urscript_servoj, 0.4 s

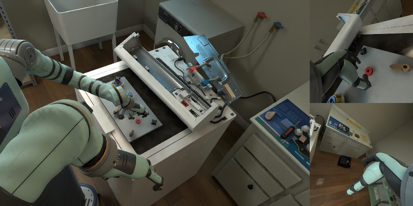R joints 119 67 -80 100 -117 100 -152, 468 -161 529, 0 0 -100, 100 0 0, 81, tips 13 -10 103, 18 89 104, 3 90 105. L joints 8 36 -16 106 36 -88 72, 442 324 43, 0 0 -100, -94 -34 0, 23, tips 13 -14 91, 13 -64 91, 5 -36 62. Torso joints 434. Base. Camera 479 -320 969, 3 63 -77, 99 9 11
servoj([2.0770, 1.1765, -1.3988, 1.7400, -2.0484, 1.7501, -2.6501]) # right
rq_move(0) # right
set_thumb([0.013, -0.010, 0.103]) # right
set_index([0.018, 0.089, 0.104]) # right
set_middle([0.003, 0.090, 0.105]) # right
servoj([0.1309, 0.6205, -0.2813, 1.8489, 0.6347, -1.5279, 1.2502]) # left
rq_move(181) # left
set_thumb([0.013, -0.014, 0.091]) # left
set_index([0.013, -0.064, 0.091]) # left
set_middle([0.005, -0.036, 0.062]) # left
set_torso([0.434])
set_base([0.000, 0.000, 0.0000])

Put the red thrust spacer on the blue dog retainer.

servoj([2.0773, 1.1758, -1.3990, 1.7386, -2.0482, 1.7505, -2.6508]) # right
servoj([0.1331, 0.6352, -0.3042, 1.8334, 0.6288, -1.5025, 1.2572]) # left
rq_move(180) # left
set_base([0.000, 0.000, 0.0001])
